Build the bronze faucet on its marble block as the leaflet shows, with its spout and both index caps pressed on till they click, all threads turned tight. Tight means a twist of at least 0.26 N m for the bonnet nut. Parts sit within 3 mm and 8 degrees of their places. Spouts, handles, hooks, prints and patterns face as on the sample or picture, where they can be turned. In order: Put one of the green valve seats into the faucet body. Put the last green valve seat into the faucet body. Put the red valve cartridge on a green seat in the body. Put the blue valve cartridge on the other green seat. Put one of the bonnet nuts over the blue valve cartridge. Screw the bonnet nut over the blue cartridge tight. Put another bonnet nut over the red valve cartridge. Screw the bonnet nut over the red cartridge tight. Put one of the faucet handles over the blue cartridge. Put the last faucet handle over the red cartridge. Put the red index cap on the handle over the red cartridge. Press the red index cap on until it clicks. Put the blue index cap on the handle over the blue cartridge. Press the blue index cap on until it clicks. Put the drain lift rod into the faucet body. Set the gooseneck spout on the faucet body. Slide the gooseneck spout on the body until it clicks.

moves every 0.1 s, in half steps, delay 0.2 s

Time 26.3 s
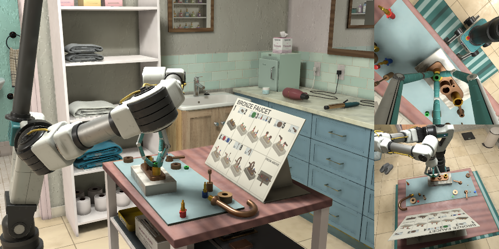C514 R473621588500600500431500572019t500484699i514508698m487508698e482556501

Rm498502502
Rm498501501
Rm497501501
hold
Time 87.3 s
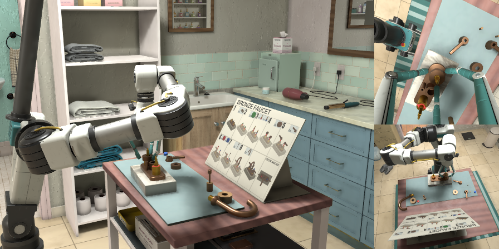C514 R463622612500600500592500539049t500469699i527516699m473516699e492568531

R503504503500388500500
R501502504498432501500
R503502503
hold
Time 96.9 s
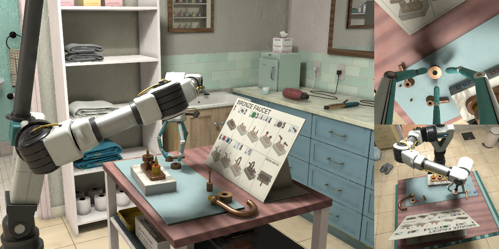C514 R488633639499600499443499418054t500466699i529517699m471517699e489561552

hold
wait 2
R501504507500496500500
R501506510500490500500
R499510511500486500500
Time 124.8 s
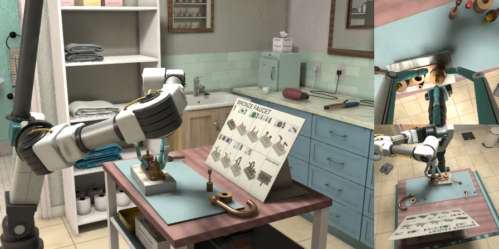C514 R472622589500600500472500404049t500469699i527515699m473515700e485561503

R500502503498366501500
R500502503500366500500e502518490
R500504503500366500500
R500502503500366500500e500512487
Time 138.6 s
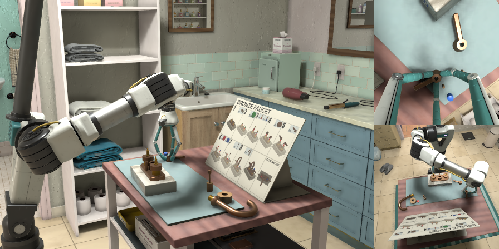C514 R480641662500600500431500572021t500484698i515508698m484508698e480558575

R501506504
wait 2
R501490502t500508498i488494496m512494496
R500474500498496501500t500509497i487493495m514493495
R496452485500482500500t500507498i488494496m512494496
R490440469500462500500t500505499i491496497m509495497
R484440450500442500500
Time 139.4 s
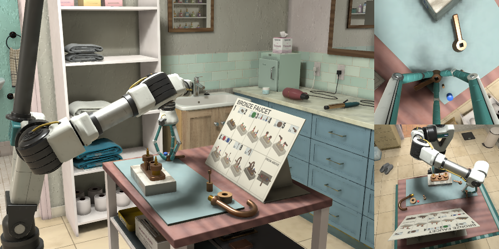C514 R480640661500600500431500572021t500484698i515508698m485509698e479558575

R480446439498430501500
R477452430498422501500t500506498i489495496m511494496
R476452428498420501500t500508498i488493496m513493496
R476452426498420501500t500509497i486492495m515492495
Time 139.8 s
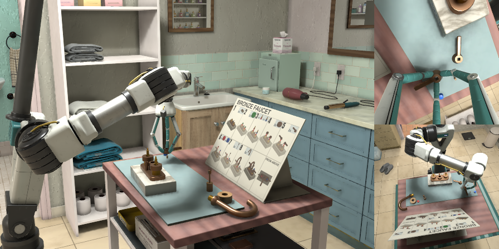C514 R478631656500600500416500555021t500484698i515508698m485509698e481553567

R475454427498420501500
R475456427498420501500e504472418
R476454428500420500500
R475454427498420501500
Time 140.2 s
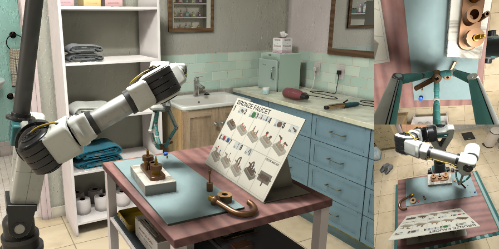C514 R474622643500600500401500511021t500484698i515508698m485509699e483550554

R475454427498420501500
R478456427498420501500
R478458427498422501500
R476468428498430501500
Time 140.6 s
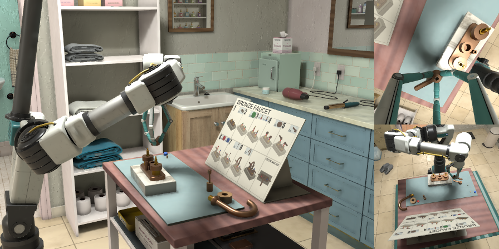C514 R468613628500600500409500459021t500484698i515508698m485509699e484548542

R478484434498442501500
R485508455498462501500
R492524478
R498526494
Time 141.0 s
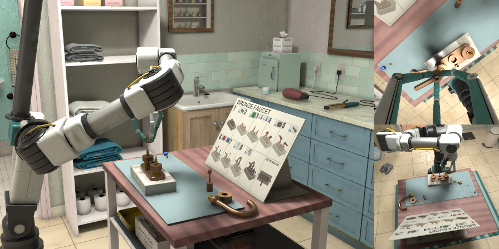C514 R464607616500600500433500426021t500484698i515508698m485509699e485549531

hold
hold
R501502504500500500500
hold
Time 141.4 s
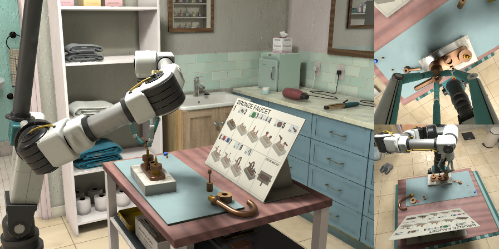C514 R463610612500600500440500420021t500484698i515508698m485509699e486552529

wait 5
R503504503498502501500
R504506505500506503500
R504512505e493488485
R504516505e494490484
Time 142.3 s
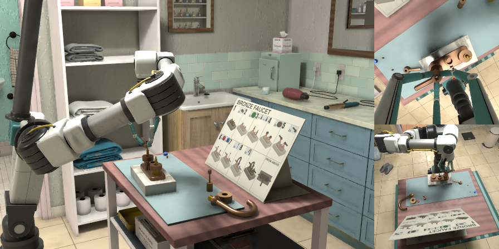C514 R463610612499600500439499420021t500484698i515508698m485509699e486552529

R503516503e495494488
R500516503e497496490
hold
hold
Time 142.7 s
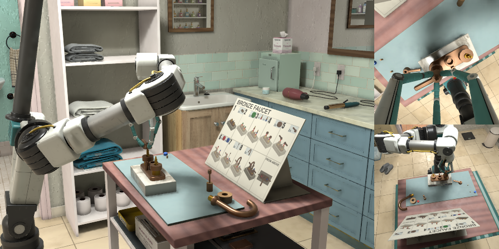C514 R463612612499600500438499422021t500484698i515508698m485509699e486552528

hold
R503504503
hold
hold
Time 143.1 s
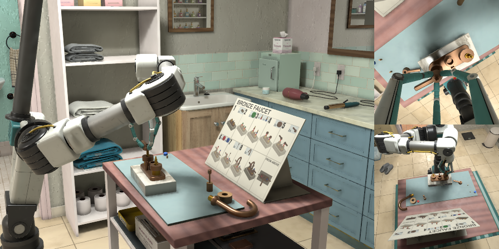C514 R463613612499600500438499422021t500484698i515508698m485509699e486552528

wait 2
R501504504
R501506504500502500500
R501510504
R501512504t500507498i488494496m512493496
R503516503t500505499i490495497m510494497
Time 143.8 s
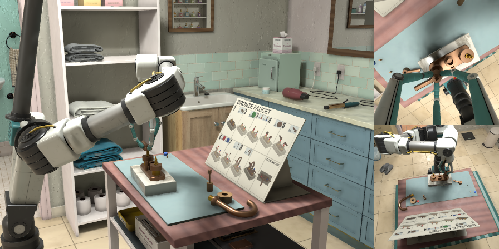C514 R463613612499600500438499422021t500484698i515508698m485509699e487552528

R503522503t500507498i488494496m512493496
R503524503498500501500t500508497i486493495m513492495
R503530503m514491495
R503532503t500509498
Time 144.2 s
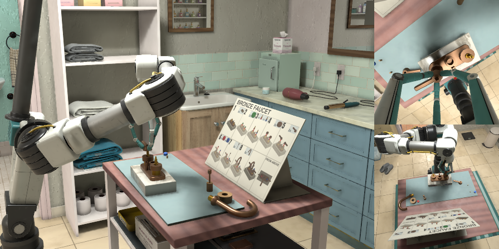C514 R463614612499600500437499422021t500484698i515508698m485509698e487552528

R503532503
R501532504
R501532504
R501530504
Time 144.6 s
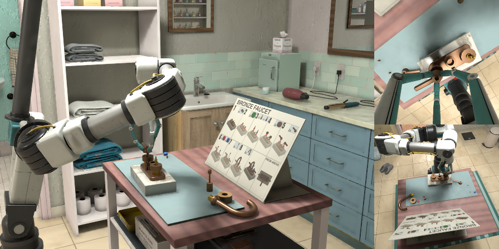C514 R463616612498600500437499422021t500485697i515508698m485509698e487554528

R503532503
R504532505
R503532503
hold
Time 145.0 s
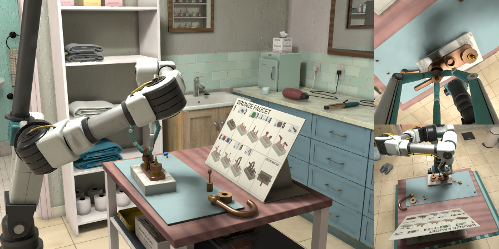C514 R463618612498600500437499422021t500485698i515508698m485509698e488555528

R502528506
hold
hold
R501522504m514491495
R503516503t500504499i490495498m509494497
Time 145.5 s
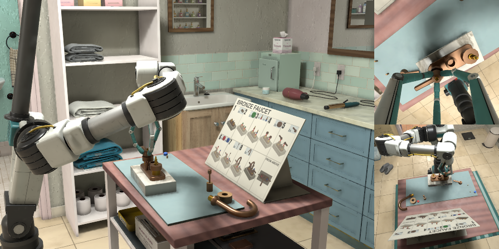C514 R463619612498600500437499422021t500485697i516508698m485509698e488555528

R501508504t500496501i499500500m500499500
R501504504t500491502i506504502m494503502
R501502504t500489502i507505502m492504502
Rt500490502i508506502m491504502
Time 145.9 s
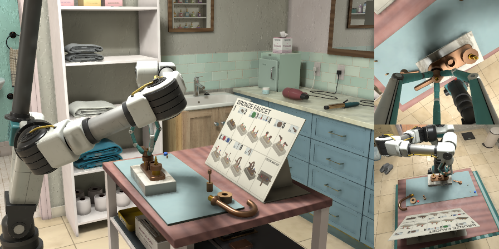C514 R463619612498600500437499422022t500484698i516508698m485509698e488555529

Rt500497500m496502500
Ri501501500
Rt500502500i499499500m501500500
Rt500501500
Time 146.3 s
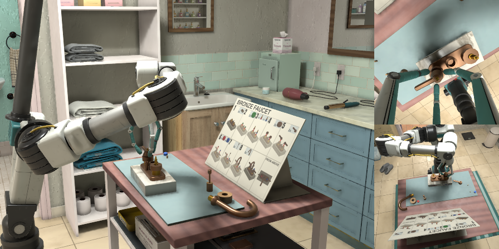C514 R463619612498600500437499422041t500473700i523514700m477513700e488555529

R503496503t500497500i502501500m498501500
R503482503
R500464516500494500500
R498452538500484500500
R497460568499472498500
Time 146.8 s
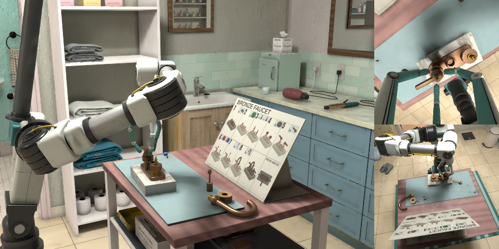C514 R463617612498600500437499422043t500472699i524514700m476514700e488554528

R495484599499462498500e486474583
R493512616499456498500
R491534623500454500500
R493554616502454499500
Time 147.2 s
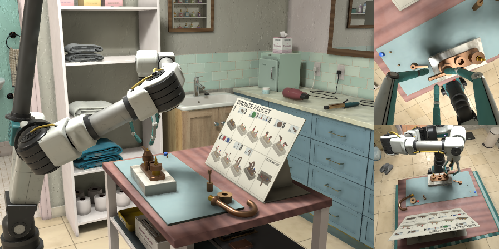C514 R463610621499600499448499415045t500471699i525514700m475514699e486551538

R494576602502454499500
R497592576502456499500
R497602549503460500500
R499594527503468500500
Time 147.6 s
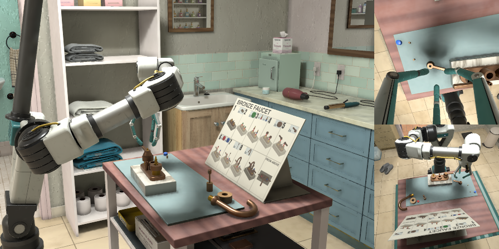C514 R461620642500600499476498403045t500471699i525514700m475514699e485555557

R500574513
R501550507
hold
hold
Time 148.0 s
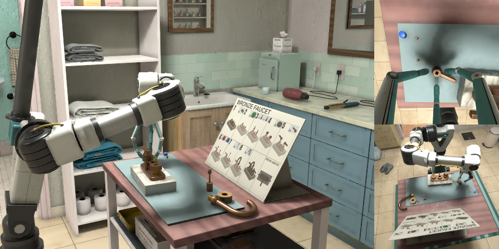C514 R461634647500600499493499400045t500471699i525514700m475514699e487564563

hold
hold
R501516502
R501526502
R501534502
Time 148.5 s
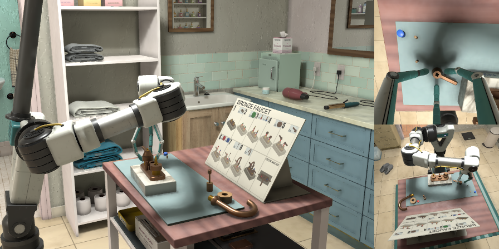C514 R461636647500600500493500400045t500471699i525514700m475514699e487566563

R503532503
R503524503
hold
hold
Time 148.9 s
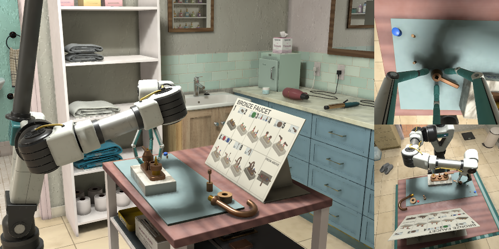C514 R461641646500600500493500400045t500471699i525514700m475514699e488568563

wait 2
Rt500505500i495497500m505497500
Rt500511500i490494500m510494500
Rt500512500i490494500m510494500
Rt500504499i495497498m505497498
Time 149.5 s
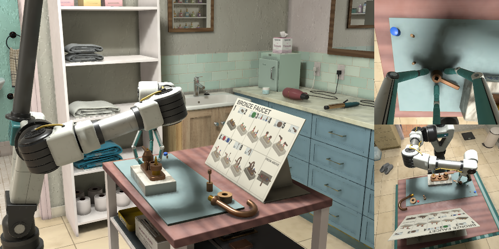C514 R461641646500600500493500400043t500472699i524514700m476514699e488568563

Rt500505498i492495497m508495497
hold
Rt500507499i490495498m509495498
Rt500507498i489495497m511495497
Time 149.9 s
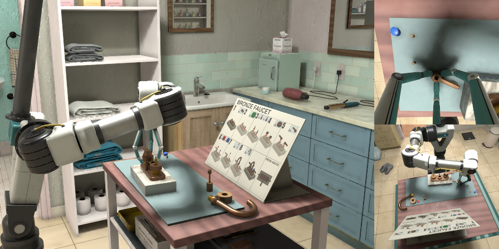C514 R461641646500600500493500400023t500482698i515509698m485508698e488568563

Rt500508498i488494496m512494496
Rt500509497i487493495m513493495
Rt500510497i485492495m515492495
Rt500512496i484492494m516491494
R501502504
R501486504
R501466504e492464491
R500430503502496499500e487446488
